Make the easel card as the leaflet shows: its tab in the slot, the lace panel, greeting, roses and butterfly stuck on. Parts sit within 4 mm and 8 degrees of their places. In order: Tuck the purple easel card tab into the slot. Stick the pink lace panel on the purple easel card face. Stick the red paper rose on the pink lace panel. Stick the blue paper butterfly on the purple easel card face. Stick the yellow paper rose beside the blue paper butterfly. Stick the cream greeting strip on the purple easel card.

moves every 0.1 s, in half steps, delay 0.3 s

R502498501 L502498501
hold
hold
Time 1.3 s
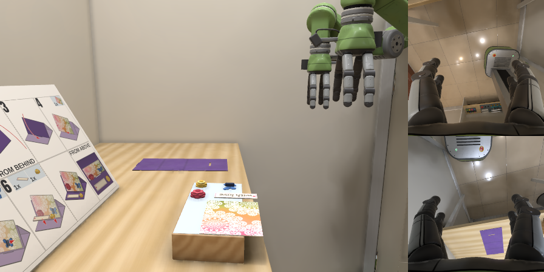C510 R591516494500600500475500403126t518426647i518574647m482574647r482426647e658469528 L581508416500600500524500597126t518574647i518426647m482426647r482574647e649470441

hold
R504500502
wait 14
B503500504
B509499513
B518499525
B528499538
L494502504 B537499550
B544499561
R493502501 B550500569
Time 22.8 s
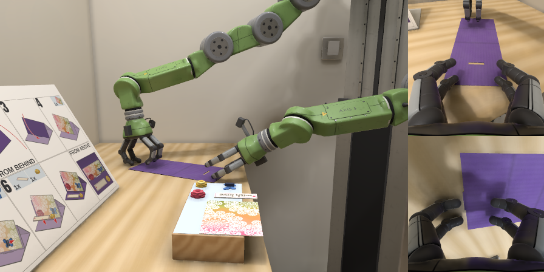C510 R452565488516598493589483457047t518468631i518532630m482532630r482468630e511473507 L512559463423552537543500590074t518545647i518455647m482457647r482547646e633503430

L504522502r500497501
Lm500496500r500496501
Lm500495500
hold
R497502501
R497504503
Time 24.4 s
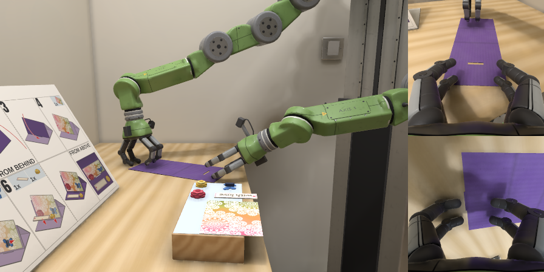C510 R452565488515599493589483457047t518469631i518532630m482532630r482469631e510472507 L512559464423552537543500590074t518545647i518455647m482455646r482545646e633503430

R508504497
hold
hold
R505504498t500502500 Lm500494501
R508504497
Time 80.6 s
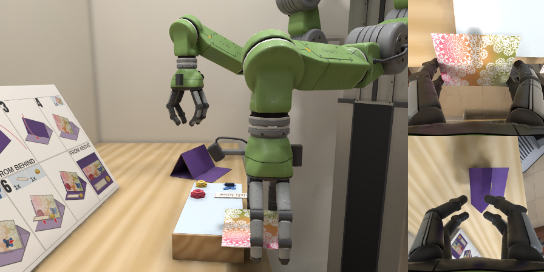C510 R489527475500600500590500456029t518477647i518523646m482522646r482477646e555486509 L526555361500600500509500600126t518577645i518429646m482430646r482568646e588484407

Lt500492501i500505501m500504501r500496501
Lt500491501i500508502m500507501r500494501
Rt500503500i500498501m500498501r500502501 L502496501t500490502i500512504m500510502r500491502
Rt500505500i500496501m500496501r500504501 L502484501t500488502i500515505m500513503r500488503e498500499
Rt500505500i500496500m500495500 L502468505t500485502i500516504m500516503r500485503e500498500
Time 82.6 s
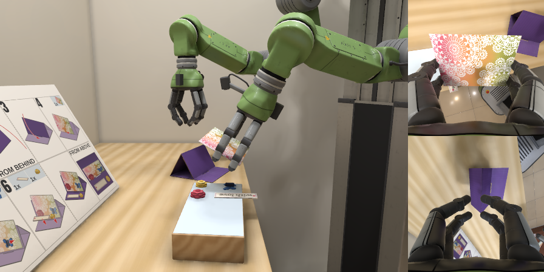C510 R489527475501600499590498456017t518484647i518516647m482516647r482484647e555485509 L517535414456587521530492595121t519567646i518430645m482430645r482568646e616488430

R505508498484500471500e464466502 L486536609510508533500
R504510500484502471500e462472501 L486538607508508532500
R505508498486502472500e462470501 L486536607508508532500
R507508499487500475500e465480500 L482536597507508529500e507518494
R504504500489500480500 L477534584507506525500
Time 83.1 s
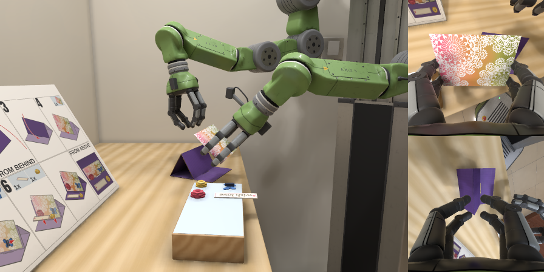C510 R491529474523597489587475458017t518484647i518516647m482516647r482484647e548479509 L512542443437571532539494592121t519567646i518430645m482430645r482568646e628494432

R504504500491500485500 L470528559504504515500
R504502500494500489500 L469524537503502508500
Re491494501 L479514517e477518503
hold
hold
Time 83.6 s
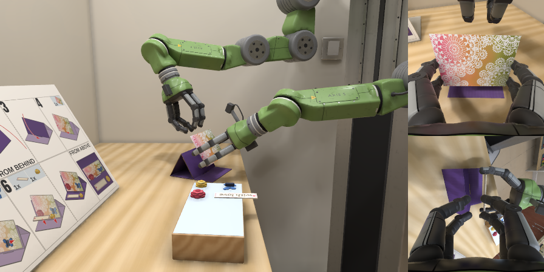C510 R492531473542588479579453461017t518484647i518516647m482516647r482484647e540475509 L505550466425554539545499589121t519567646i518430645m482430645r482568646e626499431

hold
L502498501
hold
R503506499
R509514495
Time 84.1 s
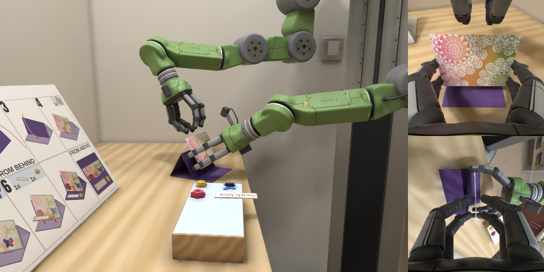C510 R493531473545587478578450462017t518484647i518516647m482516647r482484647e539474509 L502552468425553539545499589121t519567646i518430645m482430645r482568646e624501431

R512520492
R515522491
R514522493502498501500
R513522495
R509514495
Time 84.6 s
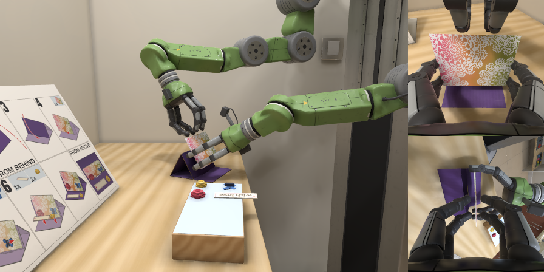C510 R494534472545587478578450462017t518484647i518516647m482516647r482484647e540476509 L502552468425553539545499589121t519567646i518430645m482430645r482568646e624501431

hold
R503500499500500500500
hold
hold
hold
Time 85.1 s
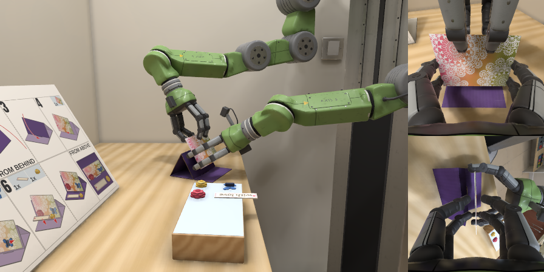C510 R496539471545587479578451462017t518484647i518516647m482516647r482484647e541479509 L502552468425553539545499589121t519567646i518430645m482430645r482568646e624501431

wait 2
R503496499
hold
R502498501
hold
Rt500503500i500497500m500497500r500504500
Rt500505500i500494500m500494500r500506500
Rt500505500
Rt500505500i500494500m500494500r500506500
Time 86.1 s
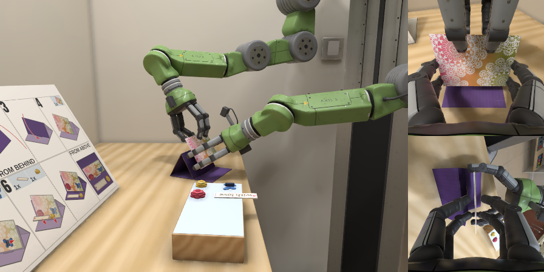C510 R496538471545587479578450462017t518484647i518516647m482516647r482484647e541479508 L502552468425553539545499589121t519567646i518430645m482430645r482568646e624501431

Rt500505500i500494500m500494500r500506500
Rt500505500i500494500m500494500r500506500
Rt500505500i500495500
Rt500502499i500496498m500496498r500505498
Rt500505497i500491495m500491495r500510495
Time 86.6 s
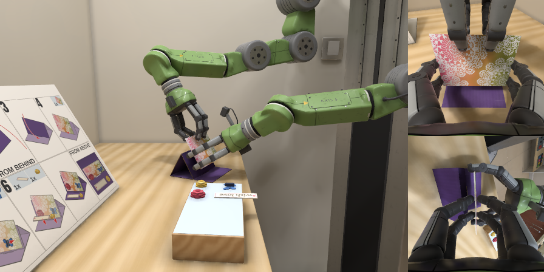C510 R496538471545587479578450462003t518491647i518509647m482509647r482491647e541479508 L502552468425553539545499589121t519567646i518430645m482430645r482568646e624501431

Rt500508495i500486492m500486492r500515492
Ri500487493m500487493
Ri500488494m500488494r500513493 Lt500498501i500504502m500504501r500498501
Lt500499500i500501500m500501500r500499500
Lt500501500i500499500m500500501r500501500
Lm500500501
Lt500501501i500499501m500499501r500501501
R497506503498502499500 Lt500502500i500499500m500499500r500502500
R491514507 Lt500505500i500496500m500497500r500505500
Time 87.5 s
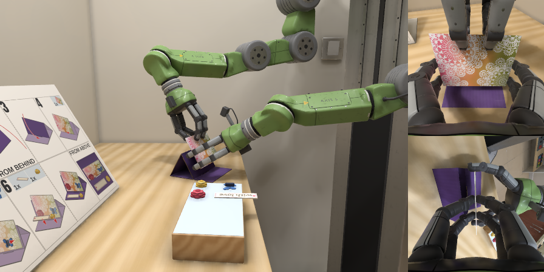C510 R496538471545587479578450462000t518493646i518506646m482506646r482493646e541479508 L502552468425553539545499589126t519569645i518428644m482427645r482569646e624501431

R488518508 Lt500504500i500498501m500498501r500504500
R488518508498500499500 Li500499502m500499501
R491514507 Lt500500501i500502502m500501501r500500501
R496512505 Lm500502501
R499506502
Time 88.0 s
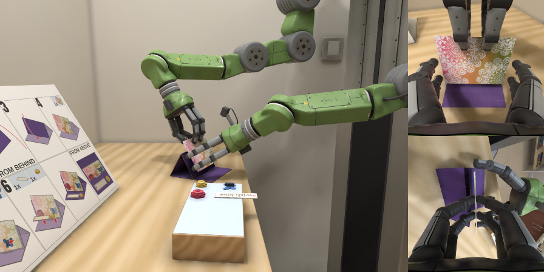C510 R494541472545586478577449462000t518493646i518506646m482506646r482494646e539480509 L502552468425553539545499589126t519574646i518423645m482424645r482575646e624501431

hold
Li500501500
hold
hold
hold
Lt500498499i500504500m500502499r500498499
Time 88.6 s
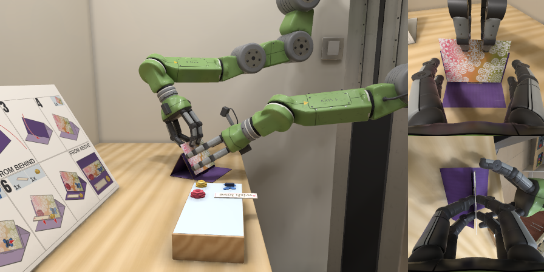C510 R492544473546586477577449462000t518493646i518506646m482506646r482494646e537481509 L502552468425553539545499589126t519574647i518426647m482426647r482574647e624501431

Lt500485504i500518505m500515504r500485504
Lt500474507i500520506m500520506r500480506
Lt500473506i500520504m500520505r500480505
Lt500481502i500521502m500521503r500479503
Lt500490500i500516501m500517501r500483501
Lt500492499i500514500m500514500r500486500
Lt500491498i500511499m500511499r500489499
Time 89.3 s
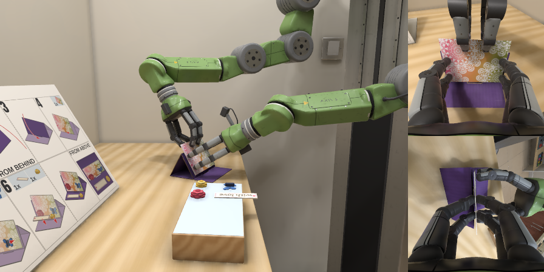C510 R492544473546586477577449462000t518493646i518506646m482506646r482494646e537481509 L502552468425553539545499589084t519547653i518447652m482445652r482555652e624501431

Lt500490497i500509499m500509499r500491499
Lt500489496i500508498m500507498r500493498
Lt500491496i500507498m500506498r500494498
Lt500494497i500505498m500505498r500494498
L503500499i500505497m500506497r500494497
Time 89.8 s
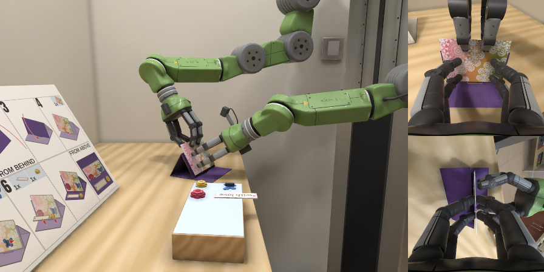C510 R492544473546586477577449462000t518493646i518506646m482506646r482493646e537481509 L502552468425553539545499589050t519532650i518466651m482465651r482535651e624501431

L508510497498500499500i500504497m500505497r500494497
L514522493496500498500m500504498
L517526492m500502499
L514524493498498499500
L509518495
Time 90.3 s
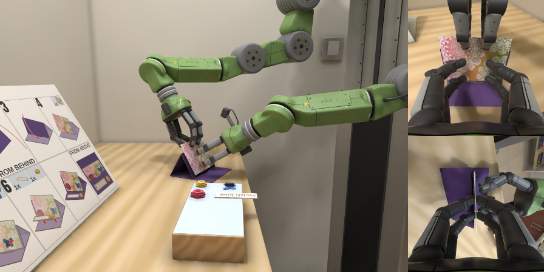C510 R492544473546586477577449462000t518493646i518506646m482506646r482494646e537481509 L503554468425553539545499589034t519525647i518475647m482474647r482526647e624501431

L504514500
L502510501
L502510501
R501502503500502500500 L502510501498500495500
R499504502 L502512501495500491500m500501500
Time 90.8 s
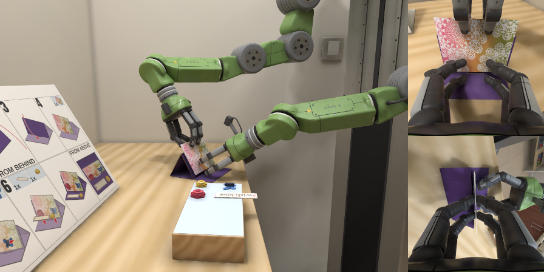C510 R492544473546586477577449462000t518493646i518506646m482506646r482494646e537481509 L505559467425554538545500589033t519525647i518475647m482475647r482524647e625502431

R497504503503502499500 L501512503494500489500
R497502503 L502514501493500486500
R497502501500500500500 L502514501494502484500
L502514501493502486500m500501500r500499501
L504514502494500489500
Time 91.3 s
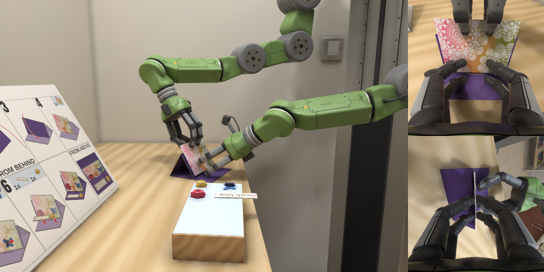C510 R492544473546586478576449460000t518493646i518506646m482506646r482494646e537481509 L504559467427559536544500590033t519525647i518475647m482475647r482525646e623501431

L504514500495500491500
L504514500496500494500m500500501r500499500
hold
hold
L506516501497500492500r500498500
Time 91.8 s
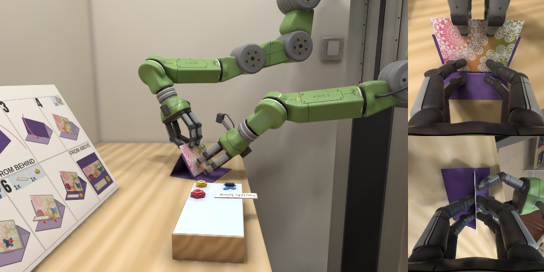C510 R492545473546586477577449461000t518493646i518506646m482506646r482493646e536481509 L504559467433566534545500589033t519525647i518476646m482476646r482525647e619499432

L504516502495500487500m500499500
L504516502493500486500t499499500i500500501r500497500
L504516502494500489500
L502516501495500491500t499500501r500502500
Lt500501501i500499501r500503500
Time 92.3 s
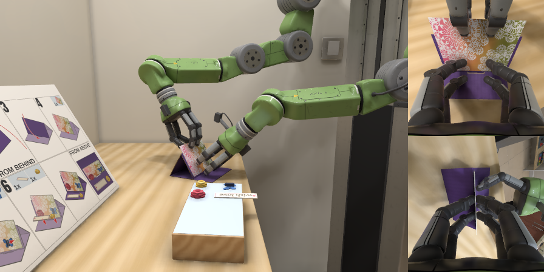C510 R492545473546586478577449461000t518493646i518506646m482506646r482493646e536481509 L504559467436570532545500589033t519524646i518476646m482476647r482524646e618498432

Lt501502501i500498502r500505500
Rt500509496i500490495m500489495 L502516501t501503502r500506501
Lt501504502i500496503
Li500495503m500499501r500505502
Rt500506497i500492496m500492496r500510495
Rt500502499i500497499m500497499r500504499 Lt500501499i500498499r500499500
Rt500499500i500501500m500501500r500499500 Lt499501498i500496498m500499500r500498500
Rt500499500m500501500r500499500 Li500495498m500498500r500498501
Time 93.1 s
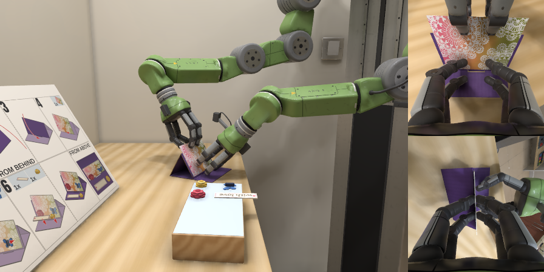C510 R492545473546586478577449461000t518493646i518506646m482506646r482493646e536481509 L504559467438572531545500589031t519524647i518477647m482476646r482525646e617498433

Rt500498500i500502500m500502500r500498500 Lt499500499i500494499r500497501
Rt500498500i500502500m500502500r500498500 Lt500500501i500498500m500499501r500498502
Rt500494500i500507500m500507500r500493500 Li500502501
Rt500493500r500492500
Rt500493500i500506500r500493499
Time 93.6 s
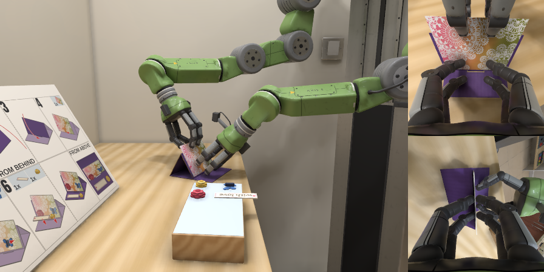C510 R492544473546586477577449461000t518491646i518507646m482508646r482491647e537481509 L504559467439573530545500589037t518525645i518472645m482475646r482524646e616498433

Rt500497500m500503500r500496500
Rt500501500r500499500 Li500503501m500502500r500503500
Rr500501500 Li500504501r500504499
Li500505501m500503500r500505499
Lm500502501r500504500
Rr500501500 Li500503501m500500501
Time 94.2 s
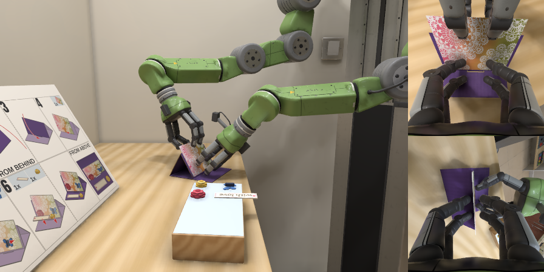C510 R492544473546586477577449461015t518484646i518515646m482514646r482483646e536481509 L504559467439573530545500589035t518525647i518474646m482475646r482523647e616497433

Lt501499500i500501501m500498502r500500502
hold
R501502503
R498502504 Li500497499m500497500r500498501
Li500496497m500496499r500497500
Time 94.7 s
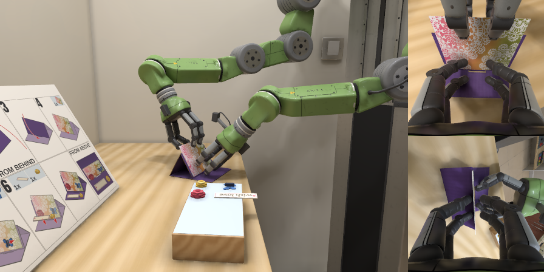C510 R492544473546586477577449461014t518485646i518515646m482515646r482485646e537481509 L504559467438573530544501590032t518525647i518477647m482477647r482526646e616498433

Li500495497m500495499r500497501
Li500498499
Lt499501500i500501501r500499502
L503520499498500495500t499502500m500499501r500501502
L500528500493500491500t500501500m500503501r500503500
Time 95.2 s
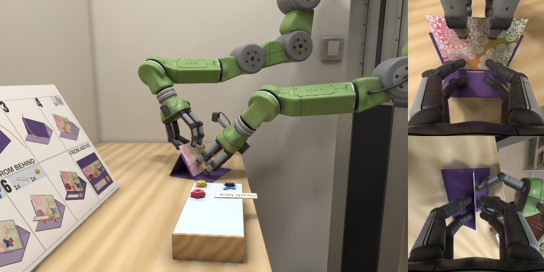C510 R492545474546586477577449461014t518485646i518515646m482515646r482485646e536481509 L504559467439573530545500589034t519523646i518473645m482474646r482523646e616498433

L500532500494500489500i500502501m500505502r500505501
L502532501495500491500i500503502m500506503r500506501
Lt500500502m500506503r500506502
Lt500498502i500502503r500506502
Lt500496501i500499503m500502501r500504502
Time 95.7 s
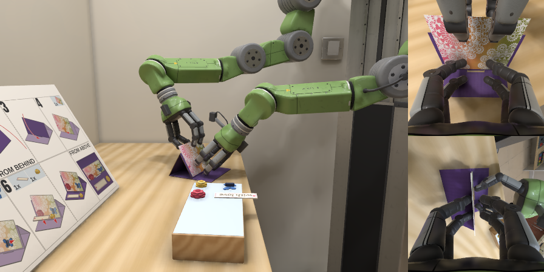C510 R492545473545586477577449461014t518485646i518515646m482515646r482485646e536481509 L503559467442576529545500589033t518525646i518476645m482476646r482524646e613497433

hold
Lt500498498i500495499m500494498r500496499
L507534503500500496500t500515493i500484492m500483491r500512492
L507532503501500498500t500512488i500490484m500490484r500507484
L507524499503500503500t500507485i500493486m500493486r500506486
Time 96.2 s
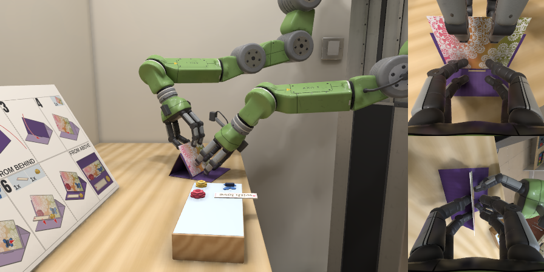C510 R492545473546586477577449461014t518485646i518515646m482515646r482485646e536481509 L503559467441576528545501590030t518524648i518478648m482478648r482526647e613497433

L511512496507500509500t500496489i500502490m500500491r500501492
L514494493510500517500t500494494i500501496m500500497r500500497
L519482491509500519500i500502498m500502499r500498499
L522476490507500514500t500494502i500510495m500513495r500487495
L524476489503500508500t500490500i500523489m500525488r500476488
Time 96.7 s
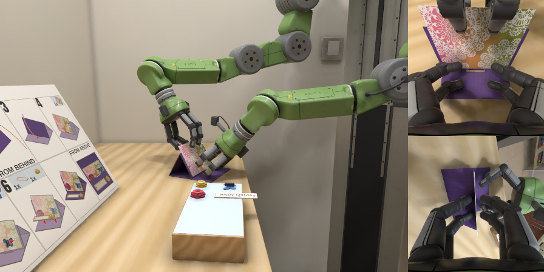C510 R491545474546586477576449461014t518485646i518515646m482515646r482485646e536481509 L503562467438572531545500590045t518531632i518470631m482470631r482529631e616498433

R502500501 L519480491t500504501i500499501m500499501r500501501
Lt500504498
L503498499r500515507
Li500494502
hold
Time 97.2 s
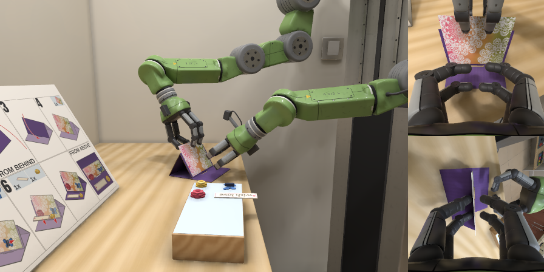C510 R492545473546586477577449461014t518485646i518515646m482515646r482485646e537481509 L508556465432565534544500590027t518525632i518482626m482484626r482516626e625498431

hold
hold
L503500499
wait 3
Rt500493500i500507500m500507500r500494500 L499488482501496494500
Rt500488500i500512500m500512500r500488500 L493476460502490486500
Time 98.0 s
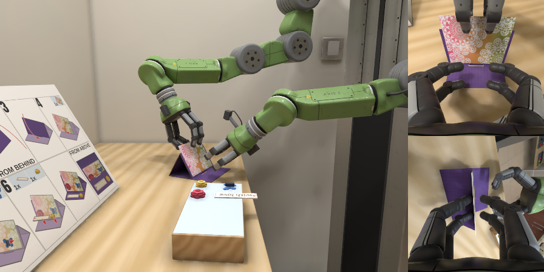C510 R492545473546586477577449461014t518485646i518515646m482515646r482485646e537481509 L508556465432565534544500590040t518528631i518472630m482472631r482528631e625498431

Rt500483500i500517500m500517500r500483500 L487462440501486477500
R500496500t500482500i500518500m500518500r500481500 L483456428499482471500
R494484504 L481450418498480469500
R485470509i500508500m500508500r500492500 L481450413499478467500
R473464512502500505500t500498500 L481456411499478467500
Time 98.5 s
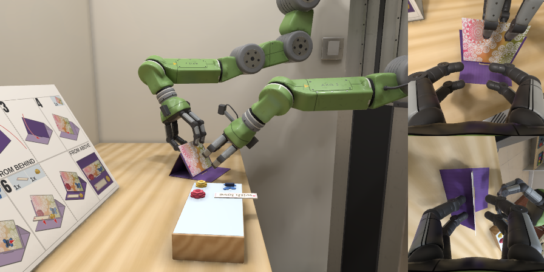C510 R492545473546586477577449461040t518471646i518527646m482527646r482473646e537481509 L507551455438572530537494593040t518528631i518472630m482472631r482528631e623496431

R461468516506500511500 L481464411496478468500
R447482516509500519500 L481474411495478467500
R436496518513498525500 L481484413495476467500
R431508518515498530500 L479496413494474469500
R435518515516498533500 L481506413493474471500
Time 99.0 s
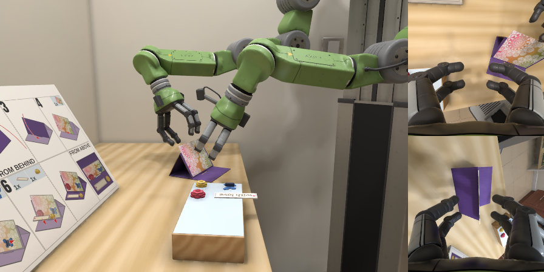C510 R484538476541589480579454459060t518462646i518538646m482538646r482462646e534477509 L502541432456588519516487598040t518528631i518472630m482472631r482528631e609489430

R455542504513500530500 L481514411490474472500
R479566493509500524500 L483518414490474472500
R497578486507500518500 L485522419491476475500
R505576483506500516500 L485520428492480477500
R506564485506500511500 L490514443492484483500
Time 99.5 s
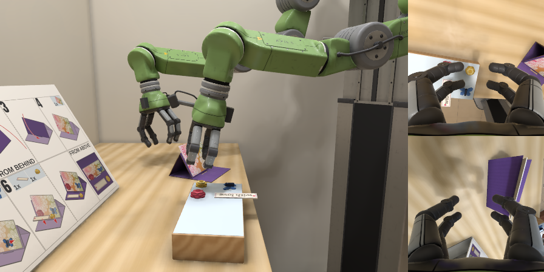C510 R468545480518598491588480456060t518462646i518538646m482538646r482462646e531480507 L497543409478597506491491599040t518528631i518472630m482472631r482528631e589481424

R507548490503500508500 L492508462494488489500
R506526496 L497504481
L501498494498498499500
R506500501499500502500
R504500500
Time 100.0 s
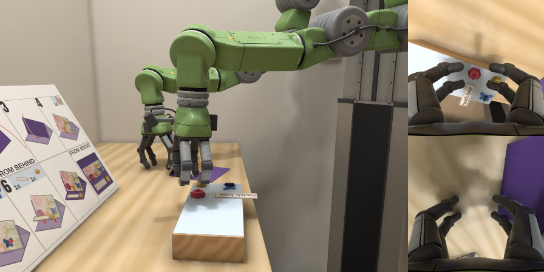C510 R468561476509600496589491456060t518462646i518538646m482538646r482462646e535489505 L494547394495600500475499597040t518528631i518472630m482472631r482528631e572475417

hold
hold
hold
L502518501
L502534501
L504536502
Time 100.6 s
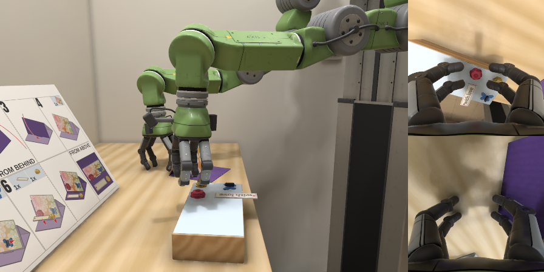C510 R468561476507600496589492456060t518462646i518538646m482538646r482462646e536490505 L494547393495600499475500597040t518528631i518472630m482472631r482528631e571474417

Rr500500501 L502526501
L502518501
L502514501
L502508501
hold
